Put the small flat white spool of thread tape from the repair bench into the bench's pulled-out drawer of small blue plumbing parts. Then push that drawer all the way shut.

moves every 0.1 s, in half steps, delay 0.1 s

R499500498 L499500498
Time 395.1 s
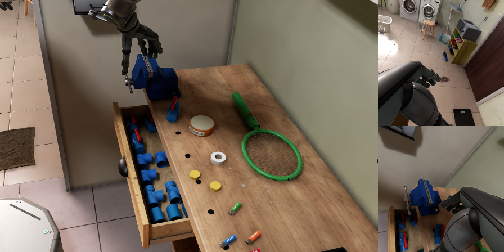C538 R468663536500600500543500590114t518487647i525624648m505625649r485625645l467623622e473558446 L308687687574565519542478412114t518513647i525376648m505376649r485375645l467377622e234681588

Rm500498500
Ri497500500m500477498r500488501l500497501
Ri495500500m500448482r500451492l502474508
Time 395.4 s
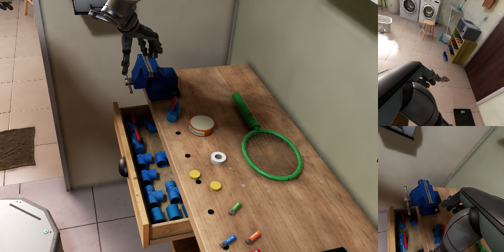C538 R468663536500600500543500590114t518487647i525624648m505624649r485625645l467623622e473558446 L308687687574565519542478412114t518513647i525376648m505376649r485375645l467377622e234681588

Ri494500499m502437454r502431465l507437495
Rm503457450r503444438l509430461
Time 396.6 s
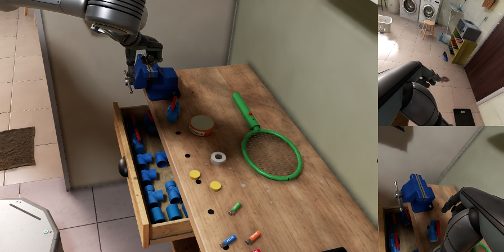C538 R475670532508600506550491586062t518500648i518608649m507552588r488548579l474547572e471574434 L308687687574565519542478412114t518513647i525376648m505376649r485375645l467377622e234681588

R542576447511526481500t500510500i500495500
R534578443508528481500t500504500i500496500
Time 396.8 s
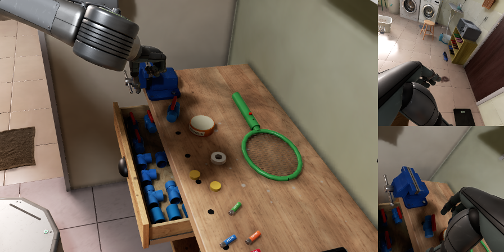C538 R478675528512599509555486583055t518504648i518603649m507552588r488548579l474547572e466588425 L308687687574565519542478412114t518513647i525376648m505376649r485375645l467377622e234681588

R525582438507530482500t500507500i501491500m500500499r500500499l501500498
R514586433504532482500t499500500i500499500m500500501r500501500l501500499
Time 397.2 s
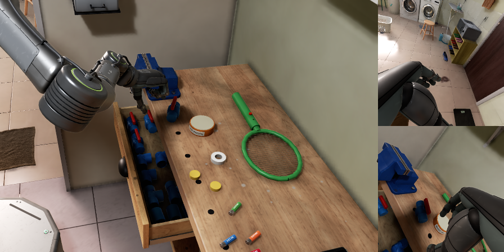C538 R485691517526596509568475569045t518511648i518597649m507552588r488548578l475547570e451616412 L308687687574565519542478412114t518513647i525376648m505376649r485375645l467377622e234681588

R482592431494536489500
R470594429493536491500
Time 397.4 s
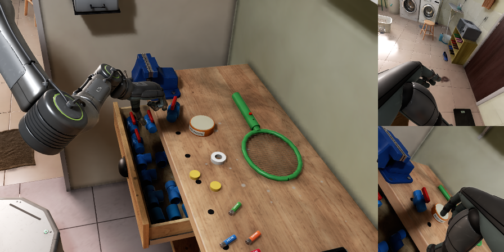C538 R484699510530595506574473562045t518512648i518598649m507552589r488548579l475547571e440628409 L308687687574565519542478412114t518513647i525376648m505376649r485375645l467377622e234681588

R456596430491536492500t500501500
R444596432488536494500
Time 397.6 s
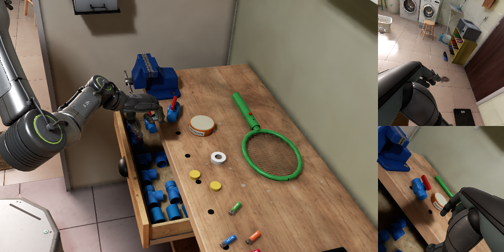C538 R482707504533594500579472554045t518512648i518598649m507552589r488548579l475547571e428640408 L308687687574565519542478412114t518513647i525376648m505376649r485375645l467377622e234681588

R435594436488536497500
R431592440486534498500
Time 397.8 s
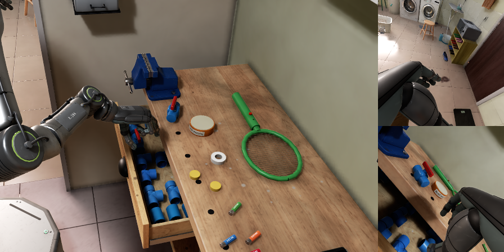C538 R477715498534594493585473546044t518513648i518598649m507552589r488548579l475547571e414651408 L308687687574565519542478412114t518513647i525376648m505376649r485375645l467377622e234681588

R435588449487530500500
R445588459490524500500
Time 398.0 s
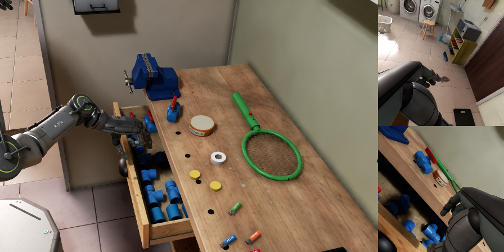C538 R471723492533593486589474538044t518513648i518598649m507552589r488548579l475547571e401660411 L308687687574565519542478412114t518513647i525376648m505376649r485375645l467377622e234681588

R462584474493516501500
R476578486
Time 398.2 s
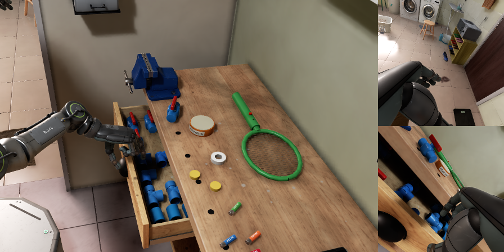C538 R466731489532593481591475532044t518513648i518598649m507552589r488548579l475547571e390665414 L308687687574565519542478412114t518513647i525376648m505376649r485375645l467377622e234681588

R481562492
R477544493
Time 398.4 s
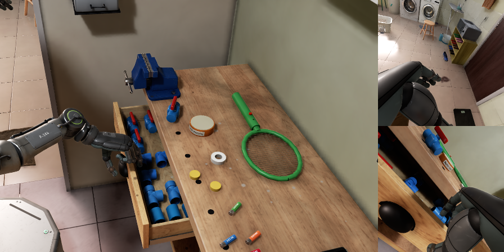C538 R464737488532593479592476531044t518513648i518598649m507552589r488548579l475547571e384669417 L308687687574565519542478412114t518513647i525376648m505376649r485375645l467377622e234681588

R464526490
R452512484 L499502498
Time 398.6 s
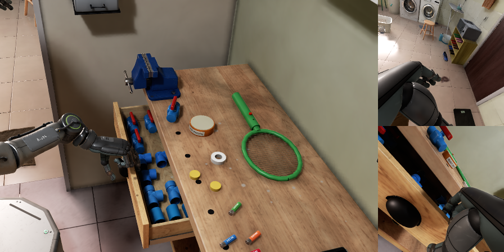C538 R462741487532593479592476531044t518513648i518598649m507552589r488548579l475547571e381670419 L308687687574565519542478412114t518513647i525376648m505376649r485375645l467377622e234681588

R442504481
R434502477i500491500
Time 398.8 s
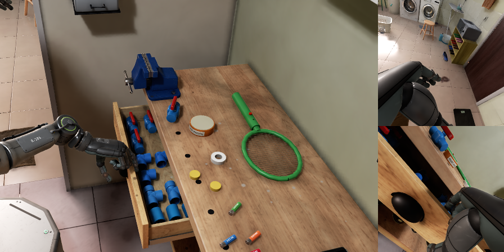C538 R459742486532593479592475531049t518513648i518607649m507552589r488548579l475547571e377670419 L308687687574565519542478412114t518513647i525376648m505376649r485375645l467377622e234681588

R436500479i500488501
R441502480i500488500
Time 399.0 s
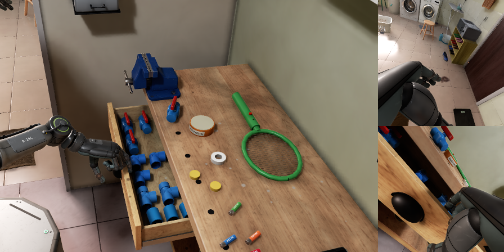C538 R453742485532593479592476531048t518513648i517606649m507552589r488548579l475547571e370670418 L308687687574565519542478412114t518513647i525376648m505376649r485375645l467377622e234681588

R458502485i501488500
Ri501489500
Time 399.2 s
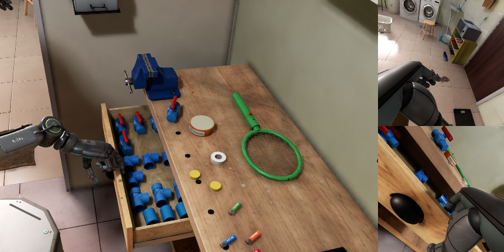C538 R448742483532592479592475531046t518513648i517601649m507552589r488548579l475547571e364669418 L308687687574565519542478412114t518513647i525376648m505376649r485375645l467377622e234681588

hold
hold
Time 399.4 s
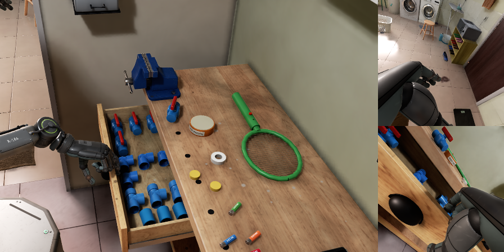C538 R446742483532592479592475531044t518513648i518597649m507552589r488548579l475547571e361668418 L308687687574565519542478412114t518513647i525376648m505376649r485375645l467377622e234681588

hold
R507482499
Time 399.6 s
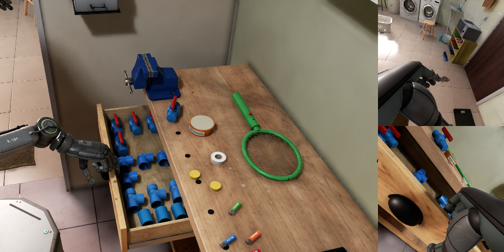C538 R447742483532593479592475531043t518513648i518596649m507552589r488548579l475547571e360668418 L308687687574565519542478412114t518513647i525376648m505376649r485375645l467377622e234681588

R517460502i501495500
R528428504498496501500i501496500
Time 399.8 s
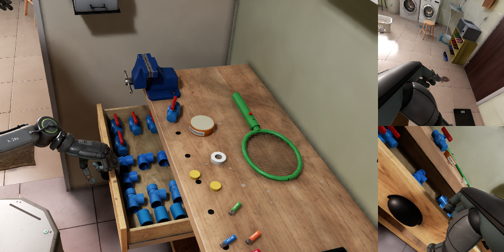C538 R447740483532593479592476531042t518513648i518595649m507552589r488548579l475547571e361668418 L308687687574565519542478412114t518513647i525376648m505376649r485375645l467377622e234681588

R536410507498492501500i500500499
R552406508494484502500i499505500
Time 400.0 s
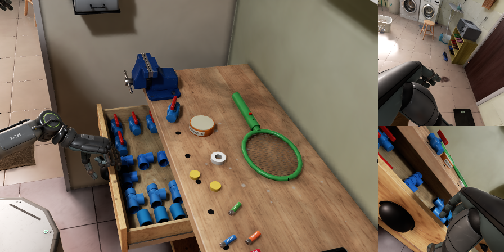C538 R450733483532593479592476532041t518513648i519592649m507552589r488548579l475547571e364667415 L308687687574565519542478412114t518513647i525376648m505376649r485375645l467377622e234681588

R566416507491476502500i499506500
R575428508490472503500
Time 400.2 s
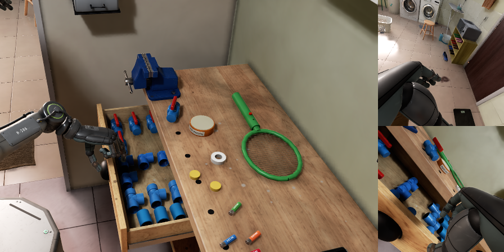C538 R454725484532592479590477537043t518513648i518595649m507552589r488548579l475547571e372663411 L307687687574565519542478412114t518513647i525376648m505376649r485375645l467377622e234681588

R577436508488470504500
R579440510489472506500
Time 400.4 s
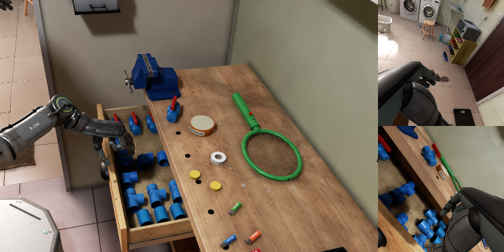C538 R461719484533592479587479545044t518513648i518598649m507552589r488548579l475547571e386658406 L308687687574565519542478412114t518513647i525376648m505376649r485375645l467377622e234681588

R583448509490472503500
R589454510490472503500
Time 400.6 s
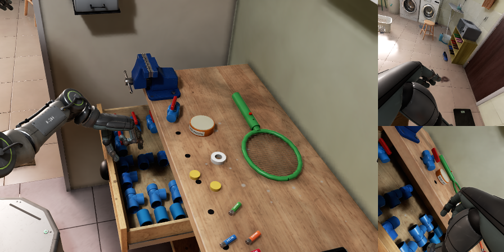C538 R468713485533592479583483553044t518513648i518598649m507552589r488548579l475547571e401650402 L308687687574565519542478412114t518513647i525376648m505376649r485375645l467377622e234681588

R597466511490472503500
R605474512491474505500
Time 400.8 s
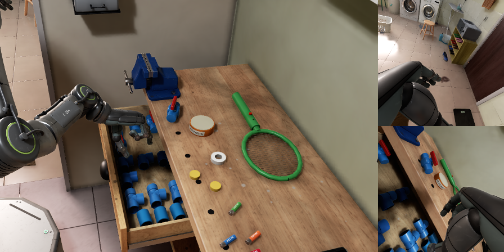C538 R476709486534592479578485561044t518513648i518598649m507552589r488548579l475547571e416640401 L308687687574565519542478412114t518513647i525376648m505376649r485375645l467377622e234681588

R613486511492474503500
R615492512492476503500
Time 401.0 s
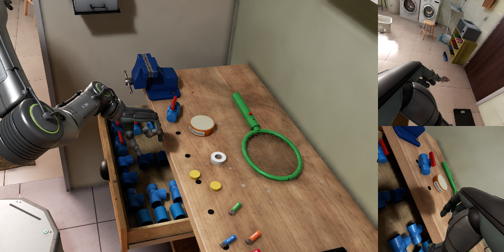C538 R486707487534591479573488568044t518513648i518598649m507552589r488548579l475547571e429630402 L308687687574565519542478412114t518513647i525376648m505376649r485375645l467377622e234681588

R615498512491476502500
R614498513491478502500
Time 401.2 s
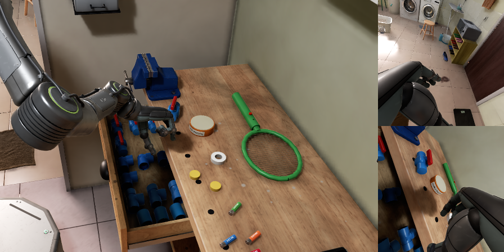C538 R496707488535591479568491573044t518513648i518598649m507552589r488548579l475547571e439622405 L308687687574565519542478412114t518513647i525376648m505376649r485375645l467377622e234681588

R614500513493476501500
R614500513494476502500
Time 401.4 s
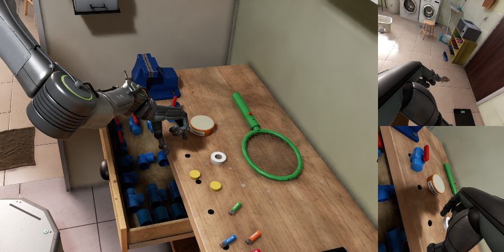C538 R506707489536591479562494578044t518513648i518598649m507552589r488548579l475547571e446617409 L308687687574565519542478412114t518513647i525376648m505376649r485375645l467377622e234681588

R613500511494478502500
R610498511494478502500
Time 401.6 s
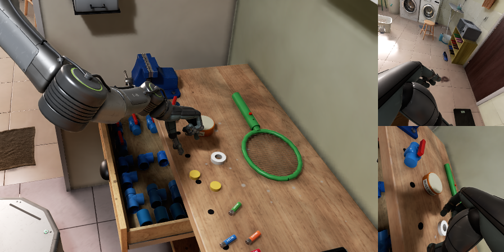C538 R516707491536591480556496582044t518513648i518598649m507552589r488548579l475547571e450615412 L308687687574565519542478412114t518513647i525376648m505376649r485375645l467377622e234681588

R591498510496482501500
R569498507496486501500
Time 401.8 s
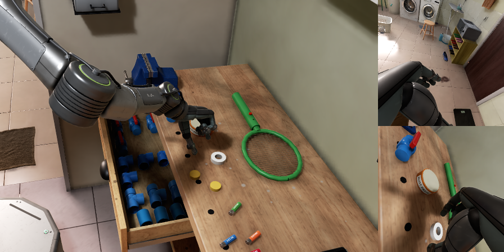C538 R526707492536591480551498586044t518513648i518598649m507552589r488548579l475547571e454615416 L308687687574565519542478412114t518513647i525376648m505376649r485375645l467377622e234681588

R541500504497492500500
R518500501
